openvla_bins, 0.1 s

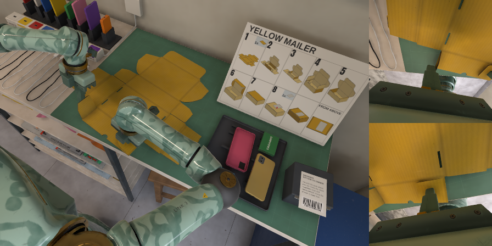R -190 56 813, -26 38 89, 76 64 -6, 0. L -356 -88 829, -19 65 73, 81 52 -25, 0. Base. Camera 747, 7 -54 -84

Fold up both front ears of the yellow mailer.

128 128 128 128 128 128 0 135 135 128 132 141 121 0 128 128 128
